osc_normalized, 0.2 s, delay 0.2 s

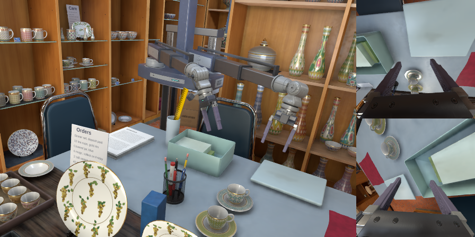R 585 582 187, 12 46 -88, -48 -75 -46, 80. L 525 830 167, 24 -13 -96, -2 99 -14, 80. Camera 1597 1015 617, -80 -49 -35, -55 83 8

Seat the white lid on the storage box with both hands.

[-0.207, 0.155, 0.001, -0.007, -0.049, 0.209, -1.00, -0.043, 0.110, -0.002, 0.045, -0.007, -0.002, -1.00]
